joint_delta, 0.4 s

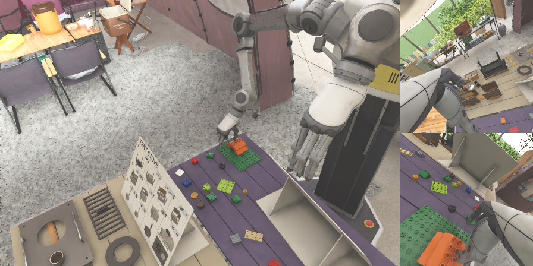R joints -20 72 -50 110 -26 -37 107, 299 -458 58, -3 1 -100, 97 -24 -3, 44, tips 12 10 133, 16 93 136, 7 47 80, -11 44 71. L joints 91 44 -60 109 66 -97 80, 658 48 623, 0 0 -100, -100 0 0, 104, tips 9 10 133, 25 -112 135, 7 -113 135, -11 -113 131. Torso joints 841. Base. Camera 1090 191 1057, -51 -54 -67, -68 73 -7

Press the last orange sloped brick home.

R471510526535462473525501t500499501i500499500m500500500r500500500 L501502502502502499500500 T499 B500500500
